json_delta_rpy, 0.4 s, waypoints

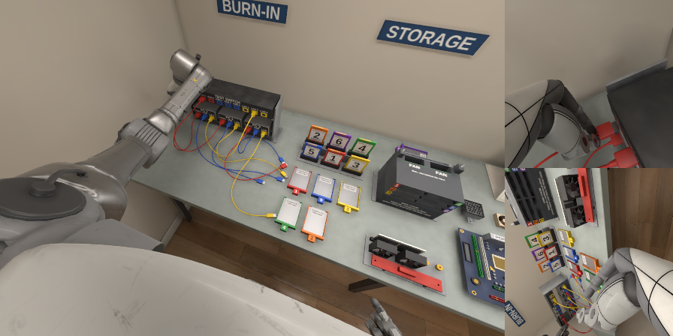R 230 -223 199, 62 71 31, 49 -4 -87, 9, tips 16 33 135, 16 68 135, 7 47 80, -11 44 71. L 735 582 155, 24 -15 -96, 6 -98 16, 0, tips 17 -39 134, 18 -57 136, 7 -48 68, -11 -47 60. Base. Head 22 55. Camera 120 28 746, 53 21 -82, 38 -93 0

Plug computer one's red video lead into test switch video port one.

{"right": {"position": {"x": 0.2, "y": 0.0, "z": 0.0}, "thumb": {"thumb_x": -0.2, "thumb_y": -0.3, "thumb_z": -0.6}, "index": {"index_x": -0.1, "index_y": -0.2, "index_z": -0.1}, "middle": {"middle_x": -0.1, "middle_y": 0.1, "middle_z": 0.2}, "ring": {"ring_x": 0.0, "ring_y": 0.1, "ring_z": -0.3}}, "left": {"position": {"x": 4.5, "y": 0.5, "z": 1.0}, "thumb": {"thumb_x": 2.4, "thumb_y": -23.7, "thumb_z": -9.3}, "index": {"index_x": 3.9, "index_y": 22.4, "index_z": -9.9}, "middle": {"middle_x": 0.0, "middle_y": 0.0, "middle_z": 0.3}, "ring": {"ring_x": 0.0, "ring_y": -0.1, "ring_z": 0.0}}, "base": {"forward": -0.1, "left": 0.0, "turn_left": 0.0}}
